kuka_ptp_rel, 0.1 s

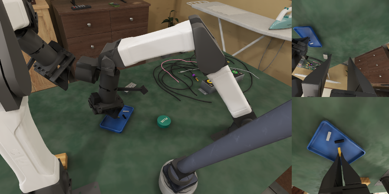R joints 60 41 70 60 84 -38, 290 86 825, -1 20 -98, -99 -15 -2, 5. L joints 4 5 96 64 65 -53, 389 240 937, 21 -43 -88, 87 50 -4, 46. Camera -145 192 1307, 67 -35 -66, -42 -91 5

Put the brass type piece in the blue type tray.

R: GRIP(19.6)
